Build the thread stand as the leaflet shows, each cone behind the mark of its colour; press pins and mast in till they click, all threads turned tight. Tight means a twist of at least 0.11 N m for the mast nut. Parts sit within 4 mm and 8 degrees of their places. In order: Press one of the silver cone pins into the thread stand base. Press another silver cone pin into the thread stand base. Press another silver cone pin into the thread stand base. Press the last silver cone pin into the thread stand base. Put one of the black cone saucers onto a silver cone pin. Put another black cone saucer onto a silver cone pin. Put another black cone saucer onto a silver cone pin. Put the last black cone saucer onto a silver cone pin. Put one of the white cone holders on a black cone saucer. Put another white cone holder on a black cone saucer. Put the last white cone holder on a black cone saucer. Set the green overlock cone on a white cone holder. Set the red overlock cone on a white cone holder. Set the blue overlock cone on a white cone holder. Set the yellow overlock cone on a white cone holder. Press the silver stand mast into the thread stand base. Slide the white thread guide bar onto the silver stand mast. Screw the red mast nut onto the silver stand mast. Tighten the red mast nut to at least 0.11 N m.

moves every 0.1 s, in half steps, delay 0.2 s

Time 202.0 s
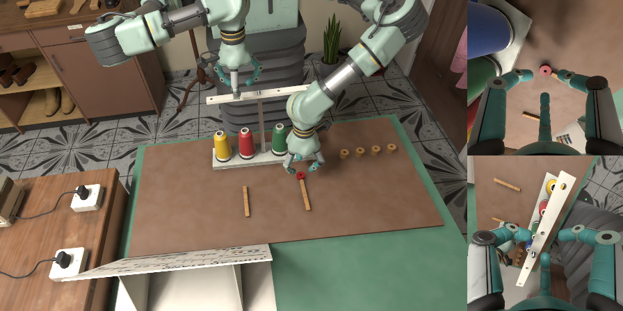C550 R478645426499600497511503599046t500469632i526516632m474516633e410594416 L522703400499600500589501455046t500531646i527484647m473484646e574601421

R367500492501542499500
R370500492503540500500
R373502492503536500500
R383502494503530500500
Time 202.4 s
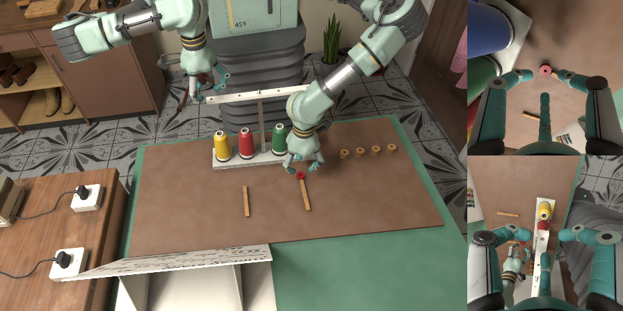C550 R455645425500600498535502594046t500469632i527516632m474516633e386596428 L522703400499600500589501455046t500531646i527484647m473484646e574601421

R407502495500520500500
R438500498500510500500
R469500500
R489498500
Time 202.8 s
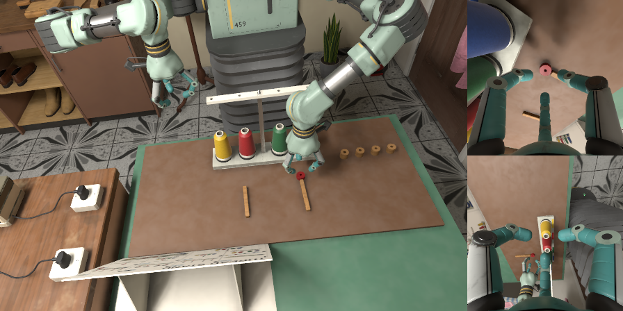C550 R434646423501600500552500585046t500469632i527516632m474516633e368599444 L522703400499600500589501455046t500531646i527484647m473484646e575601421

hold
hold
hold
hold
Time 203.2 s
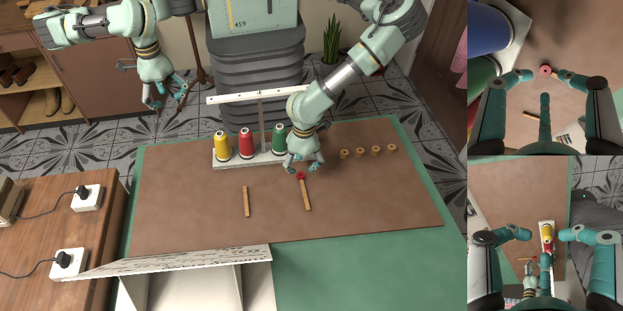C550 R430646423501600500553500585046t500469632i527516632m474516633e365599448 L522703400499600500589501455046t500531646i527484647m473484646e575601421

hold
R506496503
R507496504 L504498501
hold
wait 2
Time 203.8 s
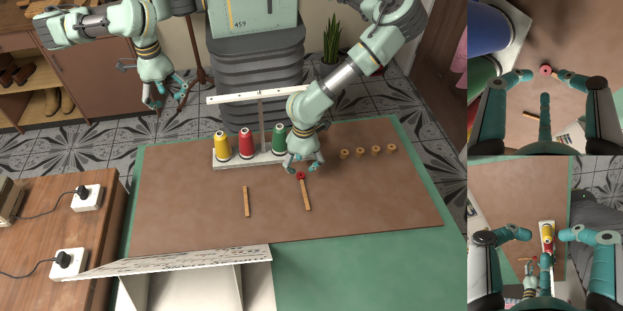C550 R430646423500600500553500585046t500469632i527516632m474516633e365599448 L522703400499600500589501455046t500531646i527484647m473484646e574601421

hold
L501524504t500496500i496503500m504503500e500534497
L503548506499500499500e503556497
L504566504t500496500
L503558503t500497500i496502499m504502499
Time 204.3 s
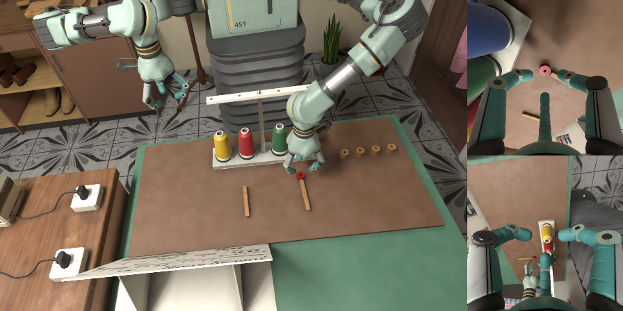C550 R430646423500600500553500585046t500469632i527516632m474516633e365599448 L522703400499600500589500455045t500531646i526485647m474485646e575602421

L501538501i497501500m502501500
L500520503t500496500i496502500m504502500
Lt500496500i497502500
Lt500496500i496502500m504502500
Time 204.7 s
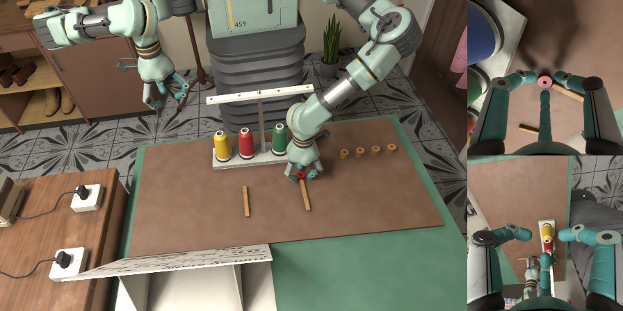C550 R430646423500600500553500585046t500469632i527516632m474516633e365599448 L522714400500600500590500455034t500526646i521488646m478488646e574611421

Lt500496500i496502500m504502500
Lt500496500i496502500m504502500
Lt500498500i496503500m501501500
Lt500498499i497502498m503502498
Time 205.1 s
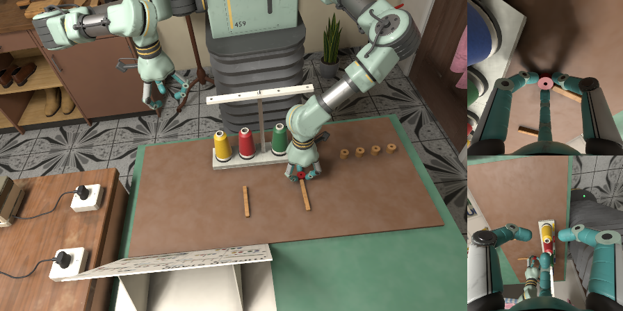C550 R430646423500600500553500585046t500469632i527516632m474516633e365599448 L522715400500600500589500455025t500521646i517490647m482490646e574612421

Lt500495497i493505496m508505496
L503494503t500494497i492505496
L503476503
L503452503
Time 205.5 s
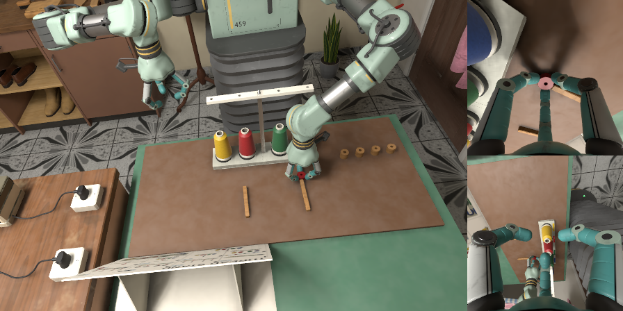C550 R430646423500600500553500585046t500469632i527516632m474516633e365599448 L522715400500600500589500455023t500520646i516491646m483491646e574612421

L501418501
L501390501
L500372503
L500364503500496500500
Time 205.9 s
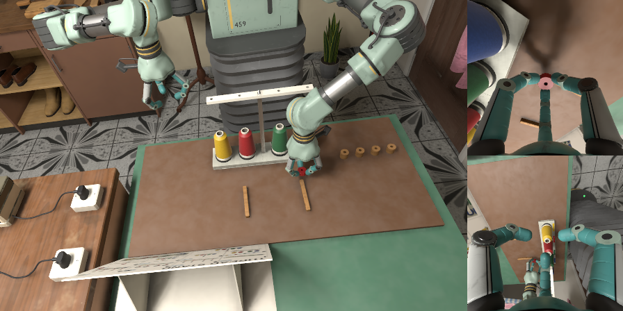C550 R430646423500600500553500585046t500469632i527516632m474516633e365599448 L523706400500600499589500455022t500520646i516491646m484491646e576607421

L497364506500488500500e510408521
L493364507501476501500e504408524
L485366513503470500500e499414524
L476368519503466500500
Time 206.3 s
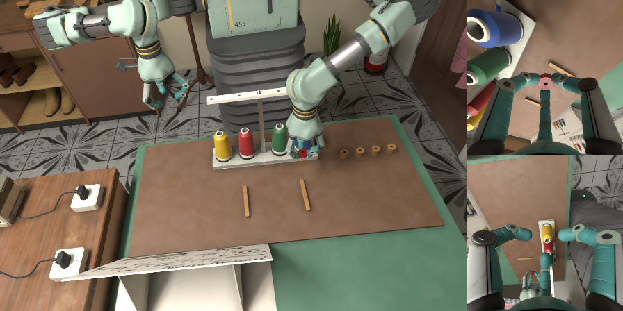C550 R430646423500600500553500585046t500469632i527516632m474516633e365599448 L522684400500600499591500459022t500520646i516491646m484491646e579592424

L466370526501464499500
L455376531500464500500
L445382539500464500500
L437390544500466500500
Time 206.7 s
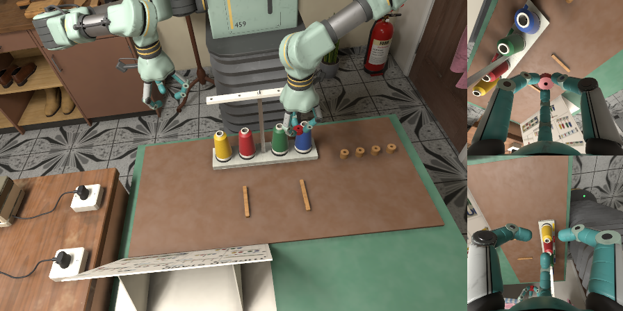C550 R430646423500600500553500585046t500469632i527516632m474516633e365599448 L518661403500600500598500478022t500520646i516491646m484491646e578577429

L425400550500466500500
L417414556500468500500
L413436557500472500500
L417462556500478500500
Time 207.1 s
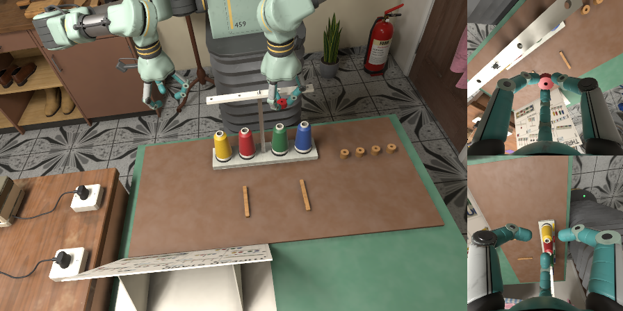C550 R430646423500600500553500585046t500469632i527516632m474516633e365599448 L506643410500600499600500498022t500520646i516491646m484491646e572566432

L438488543501486501500
L463508529
L487512513
hold
